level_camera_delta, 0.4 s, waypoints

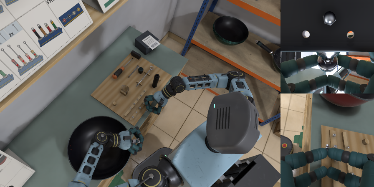R 128 1027 438, -64 68 -36, -73 -40 56, 0, tips 19 -7 109, 19 8 109, -19 6 110, -19 -7 113. L 100 973 253, 91 39 13, -14 0 99, 20, tips 19 18 108, 19 -18 108, -19 -4 107, -19 5 107. Base. Camera 1090, 8 88 46, 100 -9 0

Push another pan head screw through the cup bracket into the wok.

R492492449467507549500t500502497i500494496m500498499r500502499 L500500500500500500485t500489493i500518486m500515487r500485486 B500500500
